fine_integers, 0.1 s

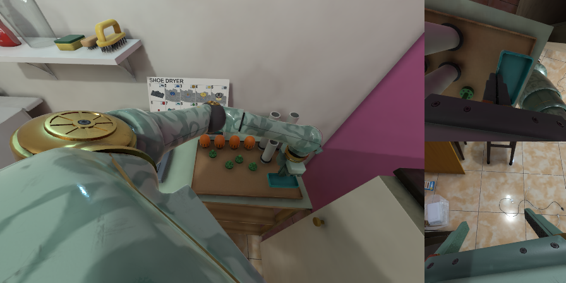R -203 -455 516, -41 -42 -81, -84 51 16, 110. L 515 103 860, 1 0 -100, -68 -73 -1, 2. Base. Head 50 49. Camera 110 59 1389, 43 50 -75, 76 -65 0
-20310,-45494,51581,12957,-21649,2100,11000,51539,10264,85977,-29219,11505,-212,176,0,0,0,8671,8508

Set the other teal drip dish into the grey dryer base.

-20308,-45492,51585,12955,-21649,2103,11000,49352,14813,88176,-29158,11475,-158,0,5,-3,-1,8669,8509
